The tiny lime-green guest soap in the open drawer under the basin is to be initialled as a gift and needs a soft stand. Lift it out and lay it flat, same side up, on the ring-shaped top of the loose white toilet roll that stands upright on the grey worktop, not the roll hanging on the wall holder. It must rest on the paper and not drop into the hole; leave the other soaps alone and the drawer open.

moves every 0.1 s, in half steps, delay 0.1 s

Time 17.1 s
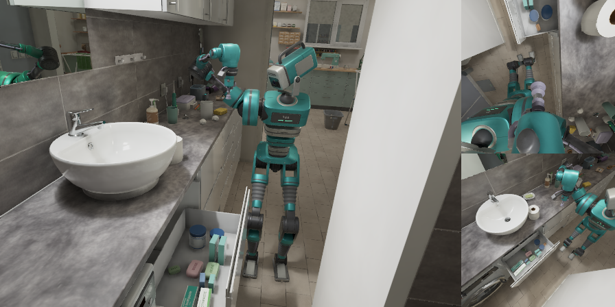C522 R503563557500600500400500509040e468540614

hold
R501500498
R506498492497502496500
R515496481490506493500
R525494470486508488500
R536492458483512482500
R545486445477516474500
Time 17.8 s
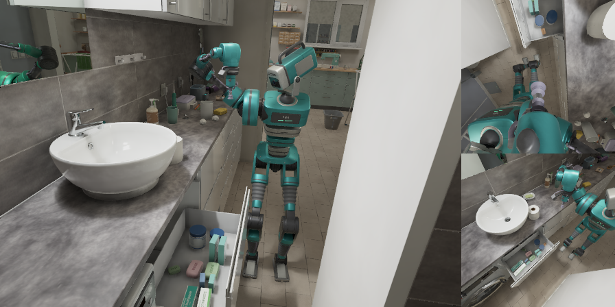C522 R506562553505600494401506513040e468539613

R554478434472518467500e510488485
R560470426470522463500e513486484
R567460418469528456500e514488478
R571450411468530449500e514488474
R568436407467532444500e515488472
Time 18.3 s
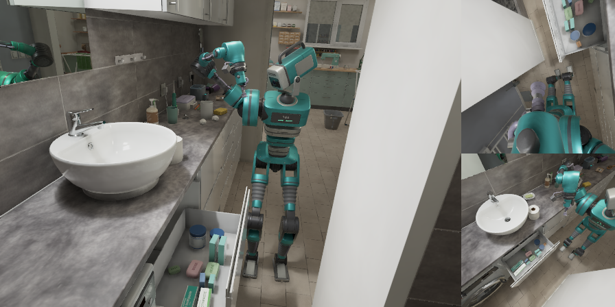C522 R521555535530589466412540526040e472535607

R566426406468534437500e516490470
R560418405468536433500e517492468
R550410407470536429500e518494467
R538406412472534426500e517494464
R526406418474534425500
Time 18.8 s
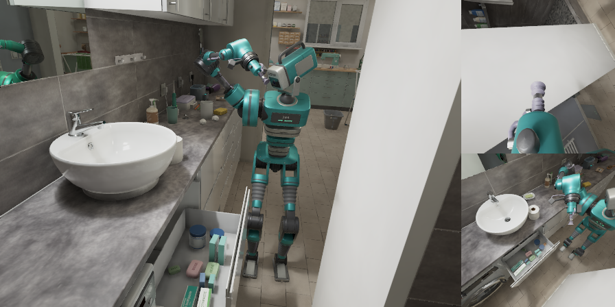C522 R538535509554548431460587529040e477532598

R510408426476534426500
R497416433478530427500
R486424441479528430500
R479434450479528434500
R476446460480524439500
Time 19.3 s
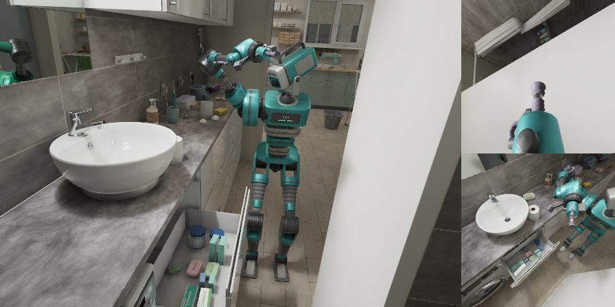C522 R540512489545496411530595510040e482531588

R472458467484520446500
R469468472486518454500e511506474
R474476481489516462500e510506478
R480484487490512472500
R484490491493510480500
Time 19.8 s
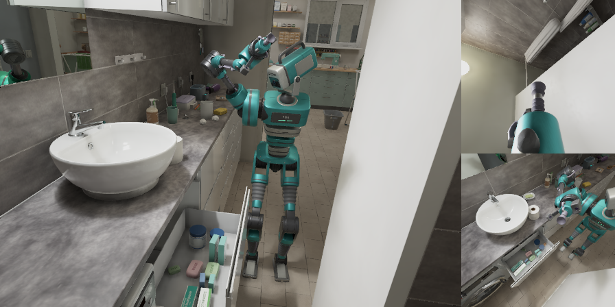C522 R532501480518467407570571488040e486532581

R491496495495506488500
R498498499
R500500500500500500500
hold
hold
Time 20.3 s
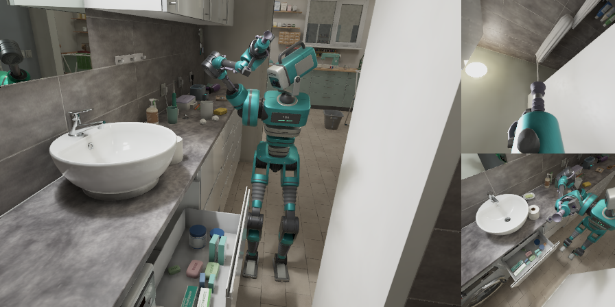C522 R530499479511462408576563482040e487532580

hold
R494498503
R476494512497502496500e491498518
R449492523495506493500e482496533
R425490535494508490500e469496549
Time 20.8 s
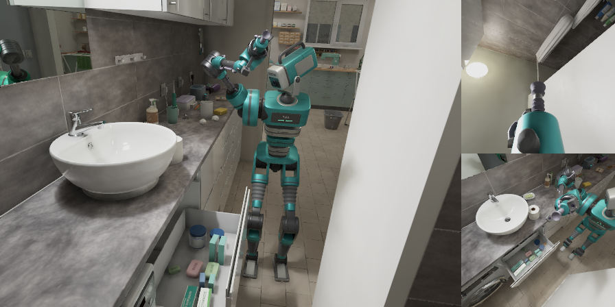C522 R528499480510461408576562482040e486532581

R403492546493508487500e460498562
R383498558493506480500e454506577
R371510567492504473500e449518586
R369524575492502468500e447530590
R375542576492498464500e447542587
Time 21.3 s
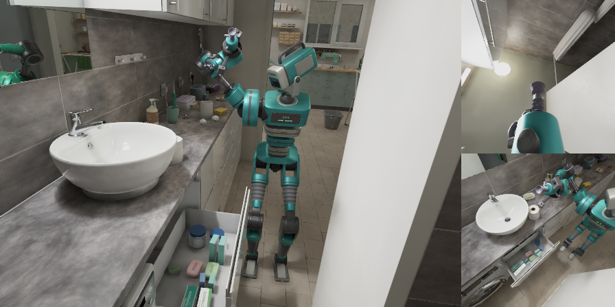C522 R500498495497454411584547473040e475533600

R391560573493492458500e448556581
R411572564493484453500e453566570
R438582553493478453500e458572557
R464584542493474453500e464574542
R488578530494470456500e470570527
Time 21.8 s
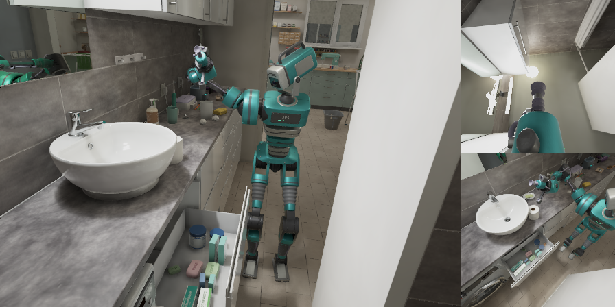C522 R474515514488451414598509481040e461550621

R509570521496470461500e476564515
R520558513495472468500e481556506
R525544509495474475500e487546500
R522530505498480483500e492530498
R514516503498488490500e495518497
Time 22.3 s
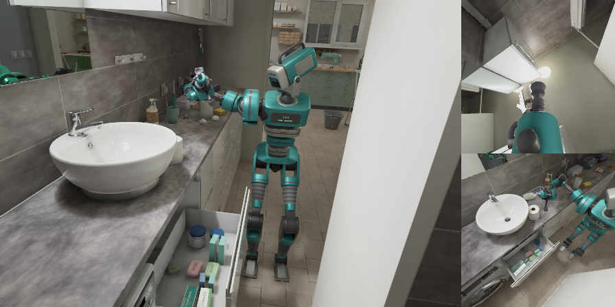C522 R476533520494449414596475508040e455567625

R506506501500496496500e498506499
Re500502500
hold
hold
R499506493497494489500
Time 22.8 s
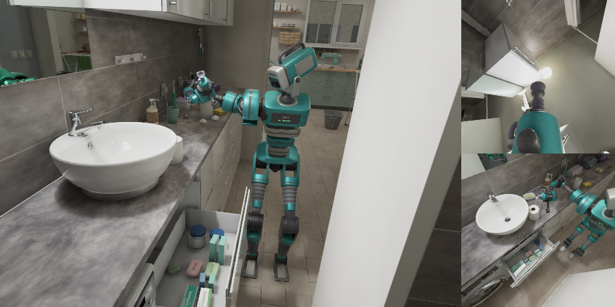C522 R478535520496449414595470513040e455569624

R500516484495486475500
R496528473495476459500
R496536466498468444500
R496540461504466437500
R493540458513468434500
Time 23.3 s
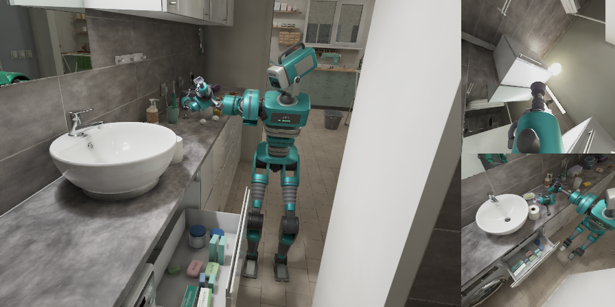C522 R477541515495447415578445530040e452582616

R493538458520472438500
R492534460528478443500
R490530463535486448500
R491526466539492453500
R490524468541498456500
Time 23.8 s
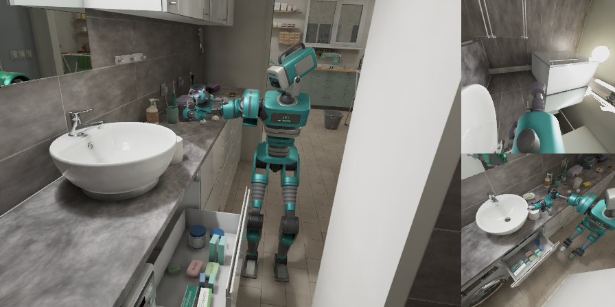C522 R475550504490470405527408527040e453593606

R491524470544502460500
R492524473547504464500
R494522474547508466500
R495522475547512466500
R496524478545514467500
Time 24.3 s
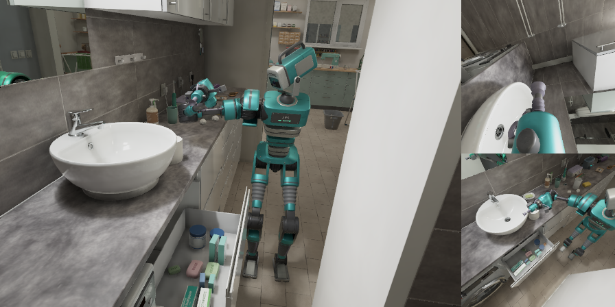C522 R472556495485514402490401488040e455592594

R497528480544518469500
R497530480543524471500
R499532481542528473500
R502538483539532473500
R503544486536538476500
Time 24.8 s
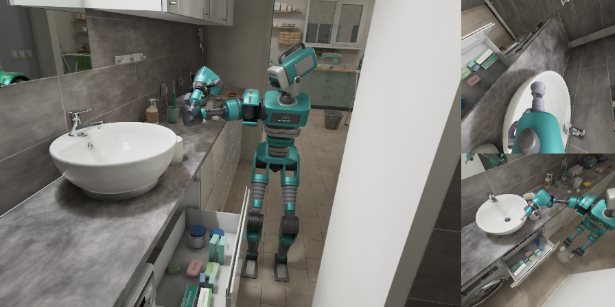C522 R472564489479556420457421456040e463588576

R506550485532542479500e535490455
R508556486527546480500e532494461
R508562486521550482500
R509570487515554485500
R512574486510558490500
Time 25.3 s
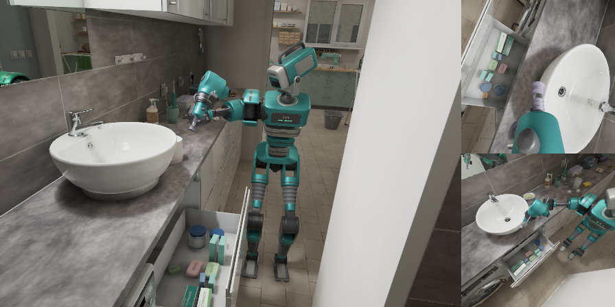C522 R473578485467580450425446462040e472586563

R510578485505560491500
R510580485499560493500
R509584484494562494500
R507586483488562496500
R506588480483562498500
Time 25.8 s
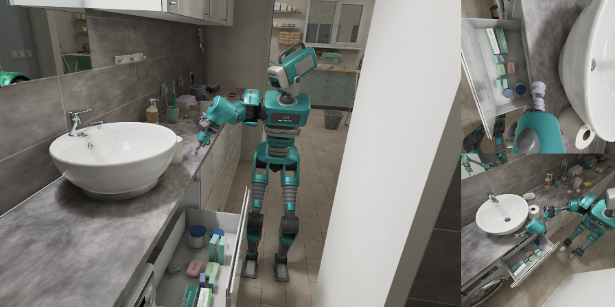C522 R476600481453585476412454509040e482595555

R502588479479560498500
R500582479478554499500e533532488
R497574480478548499500e531524489
R497558485480538499500
R497540489486526497500
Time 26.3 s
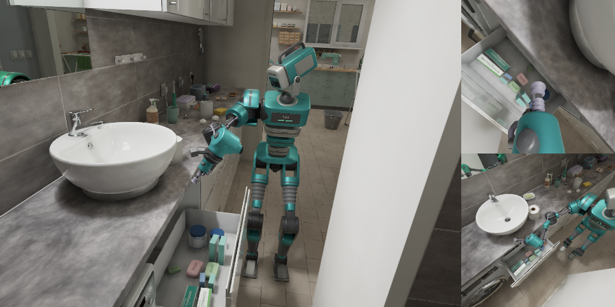C522 R476623476445582488430463561040e492604550

R499522493492514498500
R500510496496506500500
hold
hold
hold
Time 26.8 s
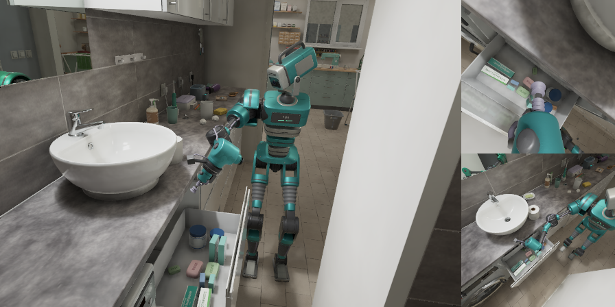C522 R476629474444582489439468573040e495606549

R500506500e504512500
R500524500e516540495
R500542500503500499500e524566493
R499550502e524576493
R499548502e524574493
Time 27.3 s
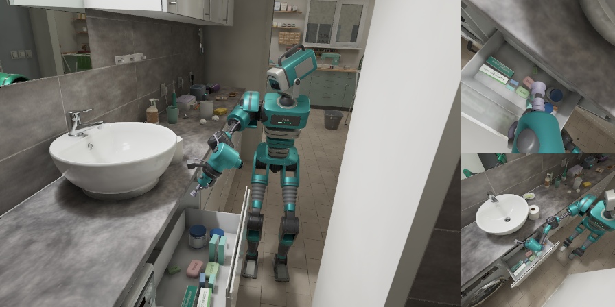C522 R476635474444582490439468572040e498614548

R500542500e524566493
R501530498499500502500e523558492
R500514500497500501500e523542492
R500500500e519518494
hold
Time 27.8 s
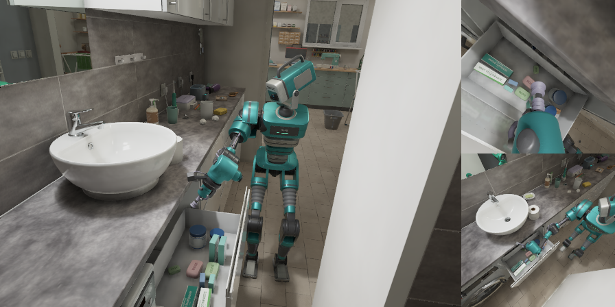C522 R476644474444582489439468572040e504631546

hold
hold
hold
R500508500
R500522500e516524495
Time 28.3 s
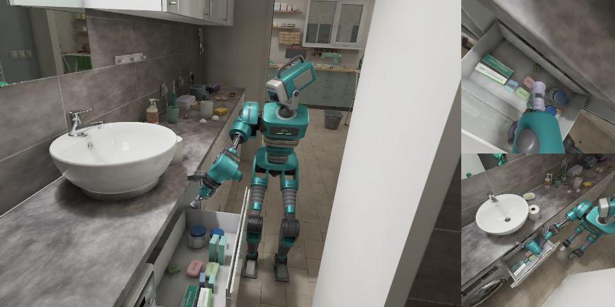C522 R476644474444582489439469573040e505631546

R500538500502500501500e526544494
R500548500e524552493
R500544500e519550494
R500536500e517546493
R501520498e516534491
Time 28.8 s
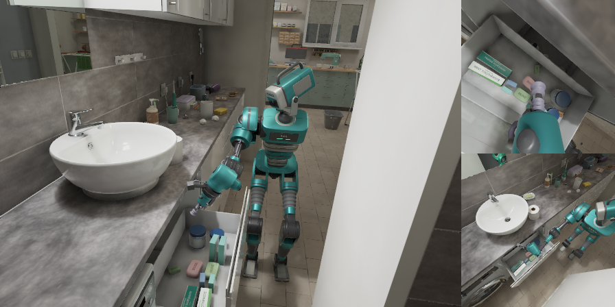C522 R476654474444582490439468572040e510642545

R501504498e514514494
hold
hold
R500504500500500500500
R500502500
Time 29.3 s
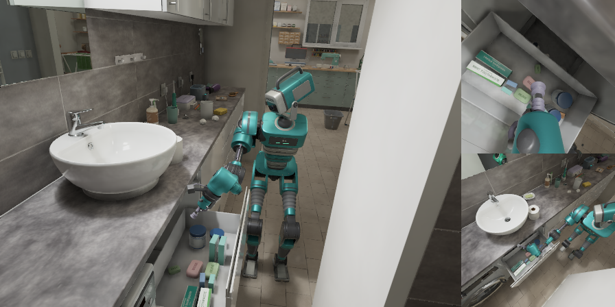C522 R476656474444582489439468572040e513646543

R498506499
R493520496501496498500
R486536492504490497500
R479552489505486498500
R475562487506484497500
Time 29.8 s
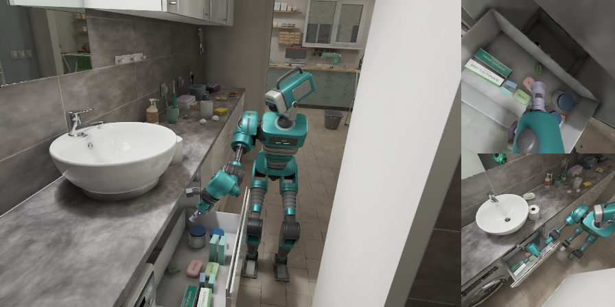C522 R474661473445583488436468570040e512647544

R474570489507484495500
R477572492506484494500
R479572498505484491500
R480572503504486488500
R485572508501488485500
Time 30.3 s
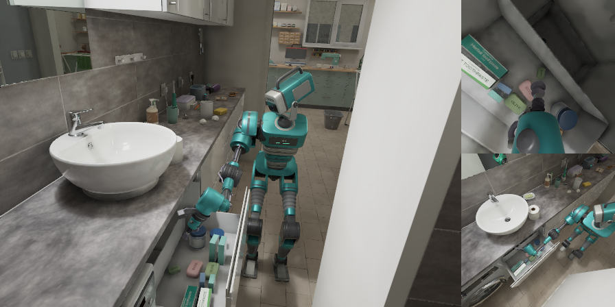C522 R468679471452586486425468558040e509648545

R488568514501488482500
R490560519499490481500
R489552524498494478500
R490540527499496477500
R489530526502496476500
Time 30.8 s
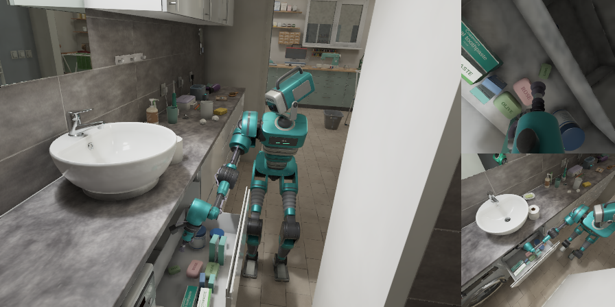C522 R464697475469593482415481550040e506653550

R481518522502494476500
R478506515501492480500
R479498509501494485500
R484496505501496489500
R490496502
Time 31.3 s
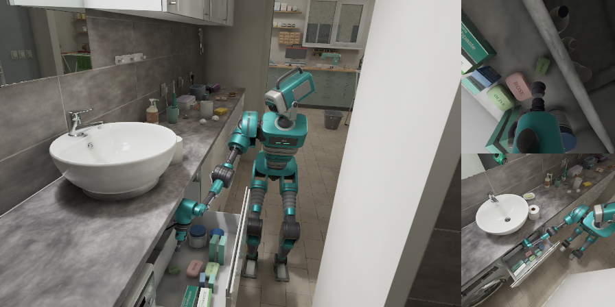C522 R459701480488598481411498545040e500652551

R496498500501498498500
hold
R500500500
hold
hold
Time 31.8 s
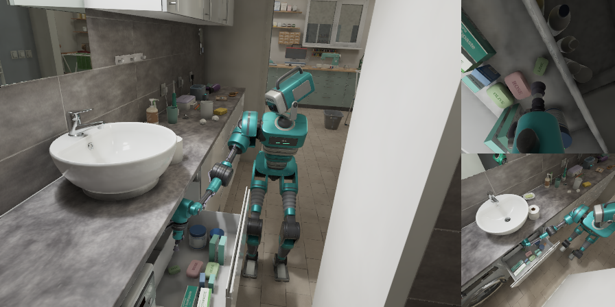C522 R458701480491598481410500544040e499650550

R500504500
R500516500e500516500
R500532500e500538500
R502548501502500501500e500550500
R500554500e501548498
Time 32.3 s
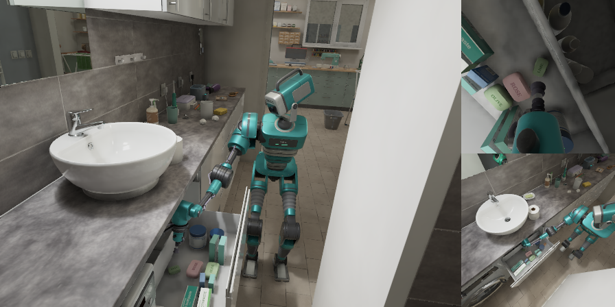C522 R458704481491598482410500544040e499654550

R498546499e500550500
R500540500e499554502
R500536500e499554502
R498532499e499554502
R500522500e499554502
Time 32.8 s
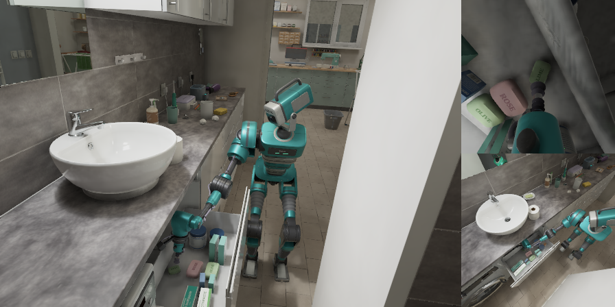C522 R458717481491598482410499544040e499668550

R500506500498500499500
R501496498
hold
hold
hold
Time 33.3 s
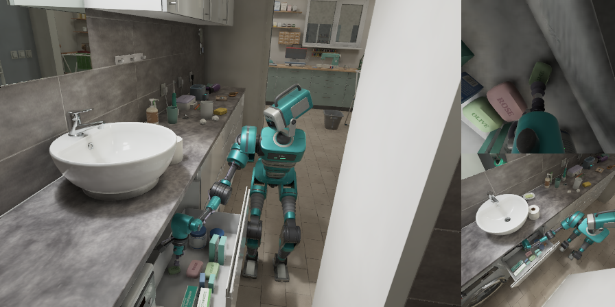C522 R458719480491598481410500544040e499675551

R497510494504500497460
R491518491506500497500
R492518494
R497516496501500498500
R499512497
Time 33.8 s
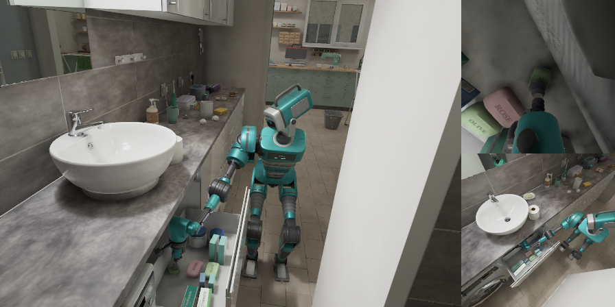C522 R457722479493598484410500544000e498669547

hold
R500508500
hold
hold
R504498500503502504500
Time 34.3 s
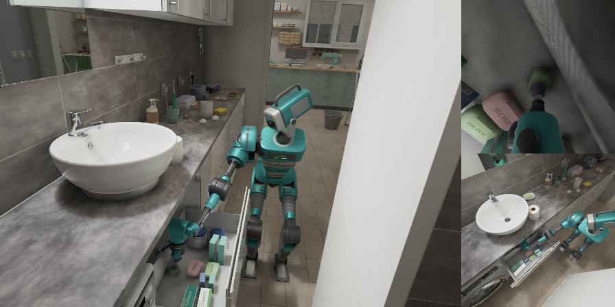C522 R457723479493599484410501544000e498666545

R508486498505504507500
R514464491510504512500
R518446487512506516500
R522432485512508516500
R523424483512510516500
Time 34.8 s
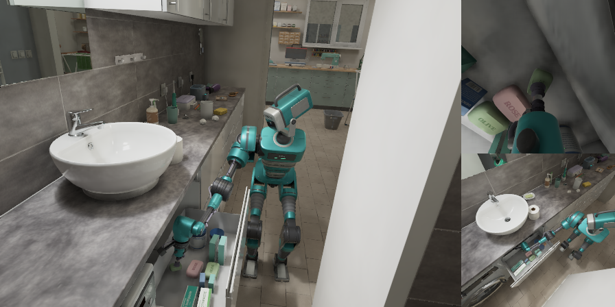C522 R459716477485598491412490547000e501666544

R524416481510510515500
R524412481509510514500
R522408480504510514500
R522406480501510512500
R524406481496512512500
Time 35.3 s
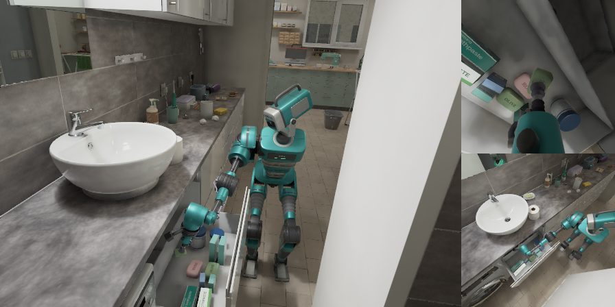C522 R466692472471596502419475553000e506655537

R524408481493512510500
R525408484490512510500
R523408487487514511500
R524412490485514510500
R523414492481512510500
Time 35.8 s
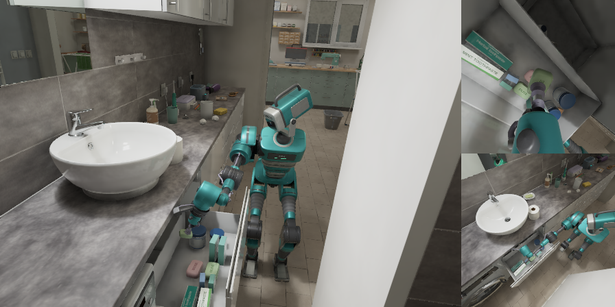C522 R472667467462592498429471564000e511644533

R521418495479512509500
R521420500479514509500
R520422504479514509500
R519424508476514510500
R516428513475514509500
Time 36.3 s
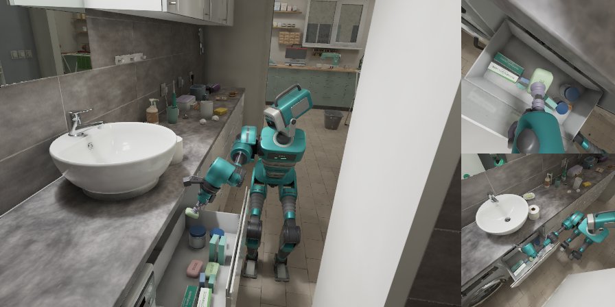C522 R478644466452587487440479577000e514641532

R516430517476512507500
R515430524476512507500
R512432529476512507500e515500497
R508434536476512507500e531500496
R505434546477512506500e538500497
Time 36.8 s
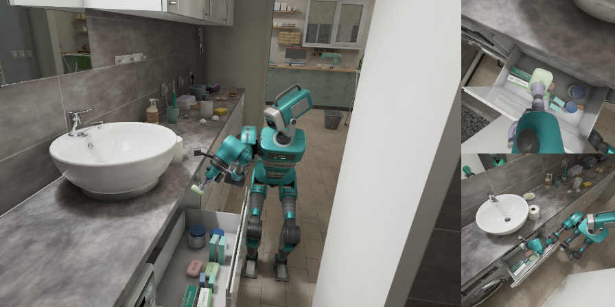C522 R482624472443578473451495587000e516641531

R500436559478512504500e538498497
R494440570478510502500e538494497
R488446578485508499500e539486498
R480454584488506496500e538474497
R473462588494506494500e537466499
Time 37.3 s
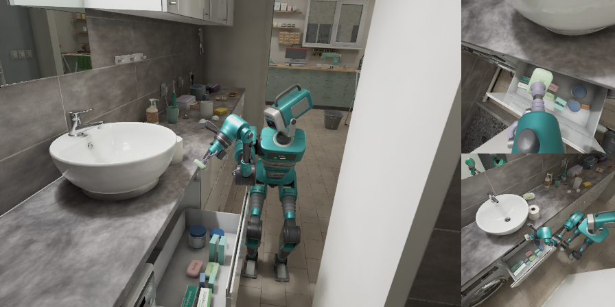C522 R482607489439570463460512591000e526639530

R470468590500504491500e525456500
R468476589506502489500e518446501
R462480588508500489500e514438503
R461484586512498486500e500436504
R458488582513498484500e489430508
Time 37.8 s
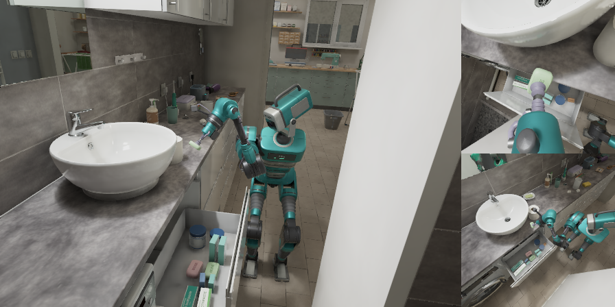C522 R474599513445575464463517591000e533626530

R457492577515498485500e484434509
R459492573516496483500
R458494570517496482500e469438515
R457496568517496482500e467438519
R460498562516496483500e462446520
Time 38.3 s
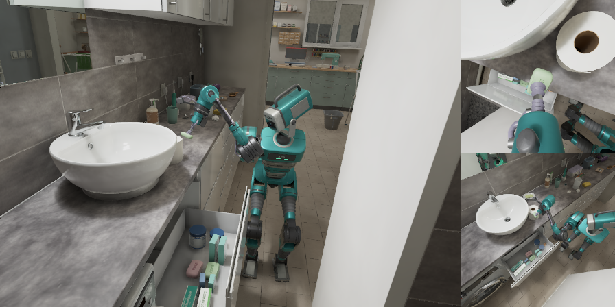C522 R463597535459587473463511592000e527608533

R458500557517496482500e456452522
R457498554517496482500e453454525
R458498553515496481500e452460526
R461500547515498481500e454464527
R464500542514498482500e458470527
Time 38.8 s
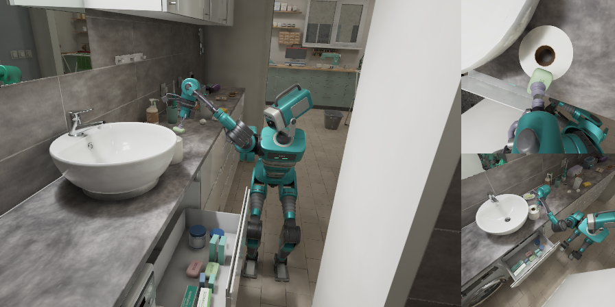C522 R452597551477596485460504592000e515595540

R472500531511498488500e467476523
R481500522506498492500e477484517
R489500512505500496500e488490510
R494500506
hold
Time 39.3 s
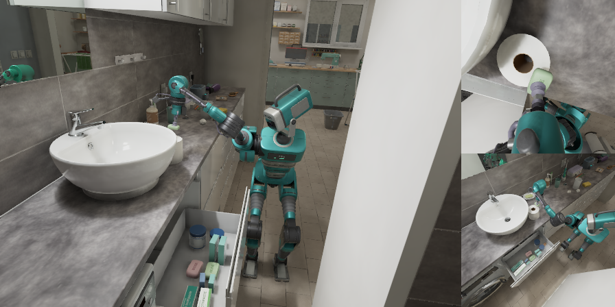C522 R445597559489599494459501591000e507589546

R500500500500500500500
hold
hold
R497512496503500495500
R497526494505500491500
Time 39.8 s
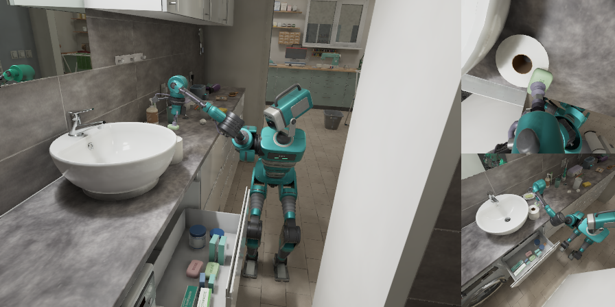C522 R445597559489599494459501591000e507589546

R497532494506500489500e493510496
R497530496506500489500e495506497
R498524499505500491500e495506497
R498518499504500493500e496506498
R501510498
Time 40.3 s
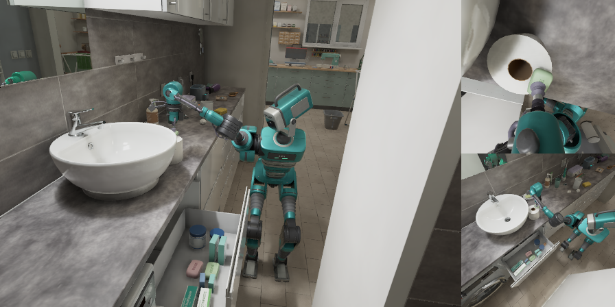C522 R444604558498600499459500591000e505591545

R500504500
R500502500
hold
hold
R500502500501500498530
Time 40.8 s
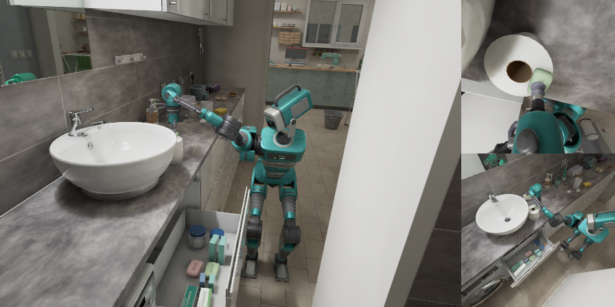C522 R444605558500600500459500591000e505592545

hold
R500500500500500500500
hold
hold
hold
